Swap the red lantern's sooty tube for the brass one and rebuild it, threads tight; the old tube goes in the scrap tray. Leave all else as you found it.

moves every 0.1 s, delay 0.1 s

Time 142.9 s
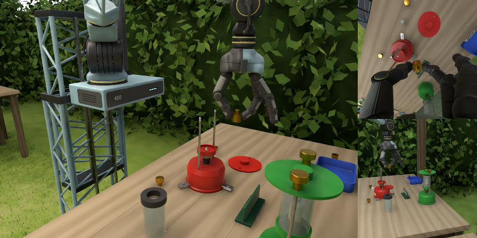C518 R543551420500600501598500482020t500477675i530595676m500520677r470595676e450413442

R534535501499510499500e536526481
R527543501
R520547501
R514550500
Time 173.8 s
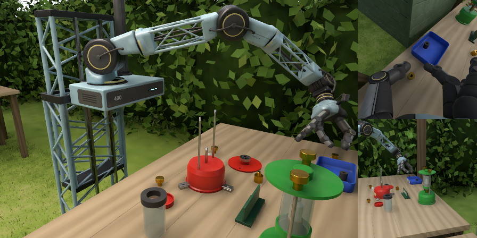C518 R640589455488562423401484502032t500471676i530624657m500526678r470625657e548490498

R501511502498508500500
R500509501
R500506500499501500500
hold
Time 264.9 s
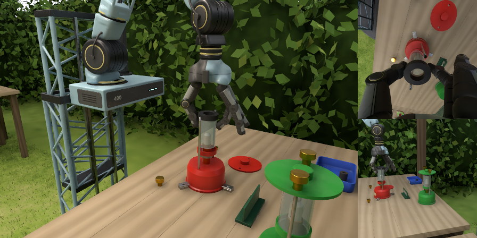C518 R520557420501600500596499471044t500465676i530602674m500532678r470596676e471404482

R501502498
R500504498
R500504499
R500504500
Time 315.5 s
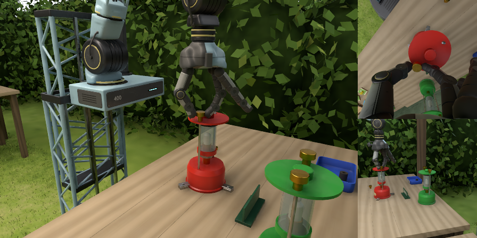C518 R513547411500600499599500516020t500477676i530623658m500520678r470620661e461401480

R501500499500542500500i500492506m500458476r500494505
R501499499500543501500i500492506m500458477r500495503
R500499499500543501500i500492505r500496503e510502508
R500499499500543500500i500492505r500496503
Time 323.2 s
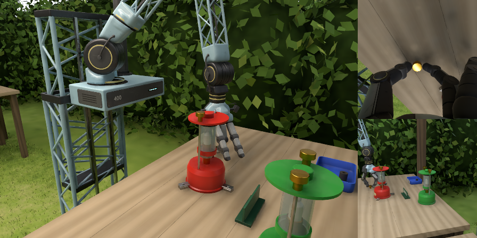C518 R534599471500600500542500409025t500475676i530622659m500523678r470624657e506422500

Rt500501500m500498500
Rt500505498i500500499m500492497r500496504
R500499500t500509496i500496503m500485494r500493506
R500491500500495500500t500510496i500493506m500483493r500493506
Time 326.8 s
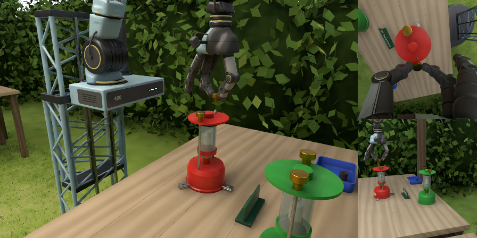C518 R526537429499600499442500581020t500477675i530596676m500520677r470595676e455398486

hold
hold
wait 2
R500504500
R500508500
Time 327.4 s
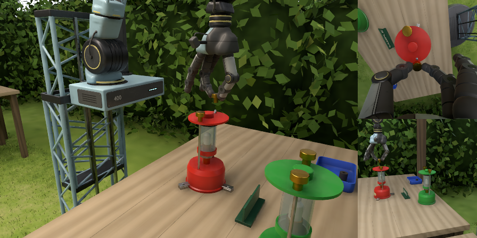C518 R526538429499600499442500581020t500477675i530596676m500520677r470595676e455398486

R501511500
R500513500
R500511500
R500508500
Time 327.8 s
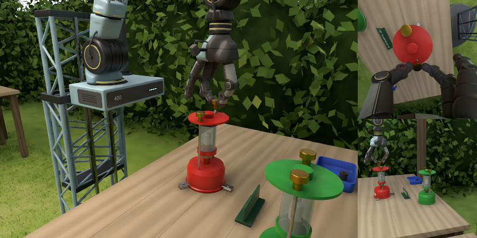C518 R526543428499600499442500581020t500477675i530596676m500520677r470595676e458399485

R499506500
R500507500
R500504500
hold
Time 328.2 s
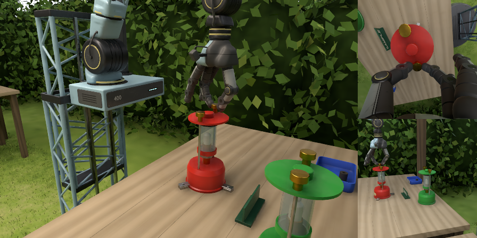C518 R526546429499600500442500581020t500477675i530596676m500520677r470595676e460399483

hold
R501501500500518500500t500514495i500500499m500480492r500501499
R501501500500536500500t500522490i500502499m500467484r500503498
R501500500500543500500t500527487i500502499m500460479r500502499
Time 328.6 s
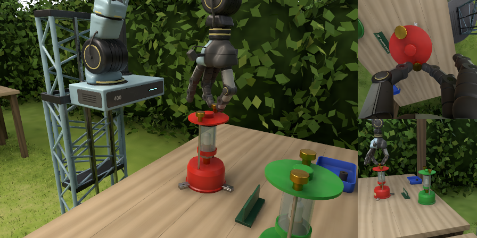C518 R526545429499600500451500587019t500477675i530595676m500520677r470595676e460399483

R501500500500544500500t500527487i500500501m500460478r500499500
R501500500500544500500i500498501
R501500500499544500500r500498501
R501500500499543500500e507501508
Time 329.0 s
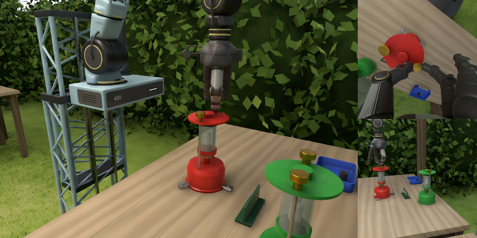C518 R526546429500600501515499599018t500478675i530597676m500519677r470595676e461400485

R501500499500543500500
R501500499500543500500
R501500499499543501500
R501500499499543501500
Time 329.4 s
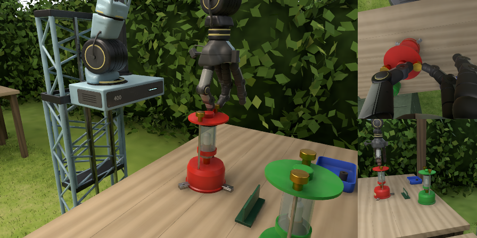C518 R526546429500600501578499563018t500478675i530595676m500519677r470595676e464400488

R501500499500543500500
R500500499500543500500
R500500499500543501500
R500500499499543501500e509502509
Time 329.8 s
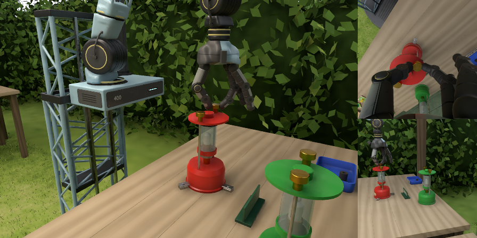C518 R526546429501600501600499502018t500478675i530595676m500519677r470595676e465400490

R500500499499543501500
R500500499500543500500t500518493m500473488
R500500499500543500500t500504499m500493498
R500501499500542501500t500499500m500500501
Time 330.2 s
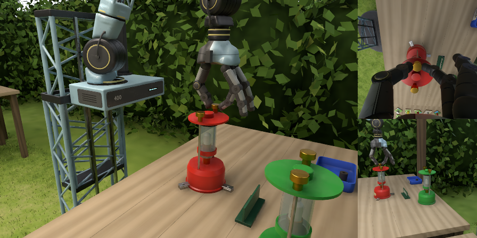C518 R526546429501600500585500447018t500478675i530595676m500519677r470595676e468401494

R500501499500528501500m500501500
R500501499500511500500
R499501499500502500500t500500499m500501499
Rt500497499m500503499
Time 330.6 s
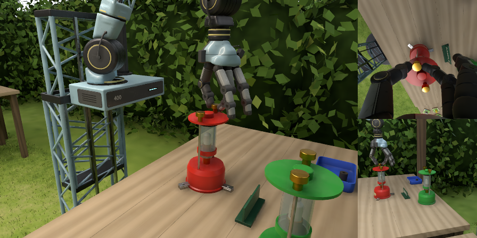C518 R526546428501600500555500417023t500475675i530595676m500521677r470595676e470401496

R500500500t500495500i500512494m500506500r500512494
Rt500494501i500517491m500506501r500517491
R500500500500498500500t500497501i500520487r500520488
R500498500500484500500i500514490r500516489
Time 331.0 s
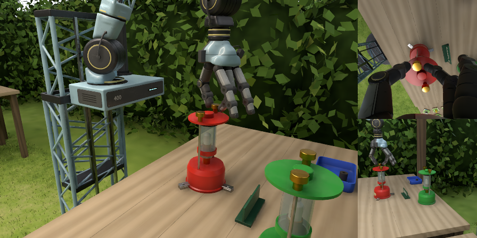C518 R526546428500600500555500417032t500471675i530605671m500526677r470605671e470401496

R500495500500467500500i500512490r500512490e492498497
R500494500500458500500i500508493r500508493e491498496
R500497500500456500500i500505496e493498494
R500499500501456500500i500503498
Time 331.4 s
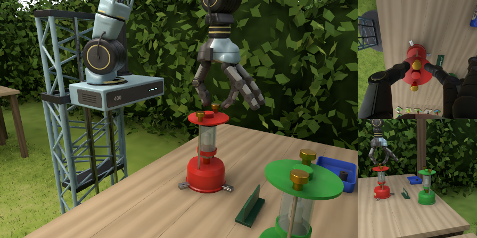C518 R526544428500600500589500454035t500470676i530622658m500528678r470623658e468400494

R500500500501457500500
R500500500500457499500
R500500501500457499500
R499500501500457500500
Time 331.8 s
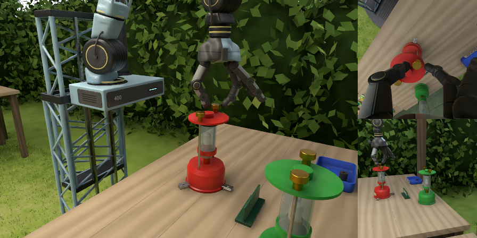C518 R526544428500600500598500519035t500470676i530625657m500528678r470624657e465400491

R500500500500457500500
R500500500500457500500
R500500500500457500500
R500500500501457500500
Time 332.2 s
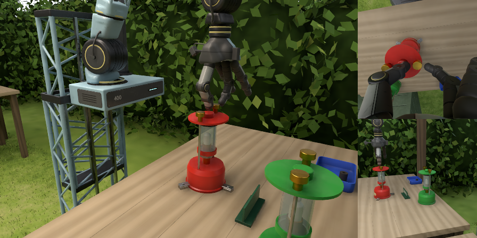C518 R526544429500600500566500575035t500470676i530625657m500528678r470624657e462399488

R500500500501458500500e498500497
R500501500500458499500
R500502501500457499500
R499503500500457500500t500502500m500499500
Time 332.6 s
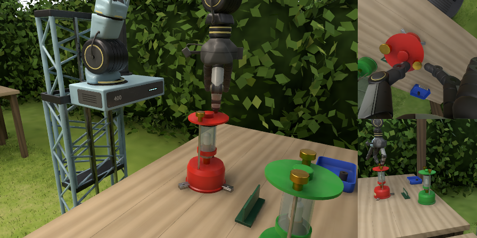C518 R526544429500600500506500600035t500470676i530625657m500528678r470624657e461399486

R499503499500457500500t500505500m500496500
R500503500500458500500
R500502500500470500500t500505500m500496500
R500501500500488500500t500505500m500496500
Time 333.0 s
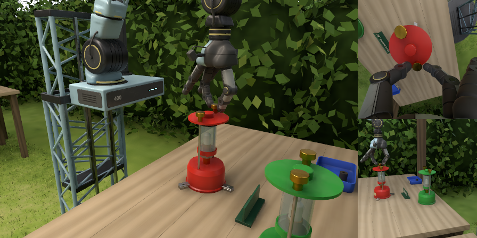C518 R526546429499600500446500584027t500474676i530625657m500524678r470624657e460399484

Rt500505500m500496500
Rt500499500m500496500
Rt500507498i500499501m500491497r500499501
R500500500500513500500t500518493i500496503m500475489r500494505
R500500500500531500500t500528487i500492506m500462480r500493506
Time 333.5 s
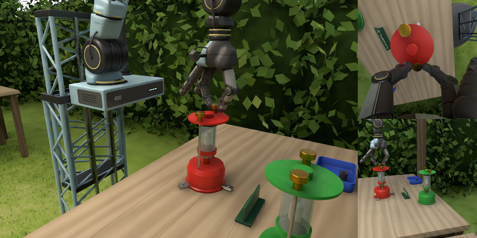C518 R526546429499600500442500581022t500476676i530625657m500521678r470624657e460400483

R500500500500541500500t500528486i500493506m500460478r500492506
R500499500500543500500t500528486i500492506m500460478r500492506e506501508
R500499500500543500500t500528487i500492506r500492506
R501499500500543500500i500492506r500492505
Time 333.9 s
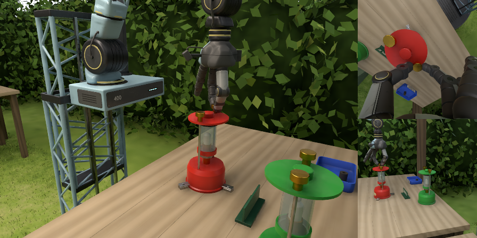C518 R526546428500600500493500600018t500478675i530616664m500520677r470615665e462400485

R501499500500543500500i500492505r500492505
R501499500499543501500i500493504r500492505
R501499500499543501500i500496502r500492505
R501499500500543500500i500495503r500492504
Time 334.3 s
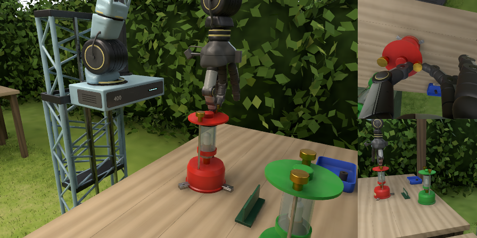C518 R526546428500600500556500583018t500478675i530605671m500520677r470605671e464400487

R501499499500543500500i500494503
R501499499499543500500
R501499499499543501500r500497501e507501509
R501499499500543501500i500497501
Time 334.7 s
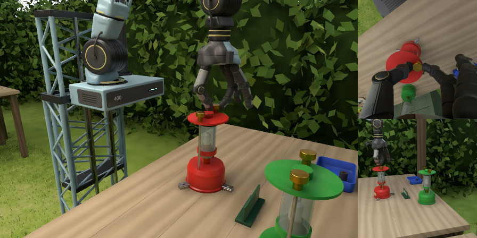C518 R526546428500600500595500531018t500478675i530599675m500520677r470597675e465400490

R501500499500543500500
R500499499499543500500i500497501
R500499499499543501500t500523490m500467484
R500500499500544501500t500509497i500501500m500487495e510502510
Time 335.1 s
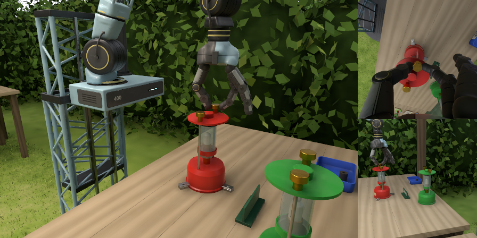C518 R526546428501600501597500474018t500478675i530596676m500520677r470595676e468401493

R500500499500545500500t500499500m500499500
R500500499500533500500m500501500
R500500499500514500500
Rt500500499
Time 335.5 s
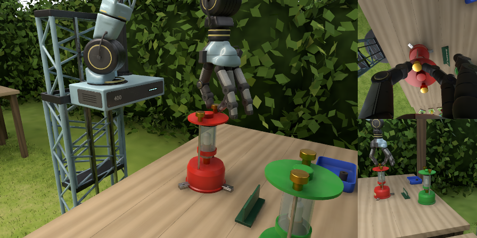C518 R526546428501600500558500418022t500476676i530597676m500521677r470595676e471401497

Rt500499500m500502500
R500500500500500500500t500495500i500508496m500506500r500509496
Rt500494500i500516491r500516491
Ri500516490r500517490
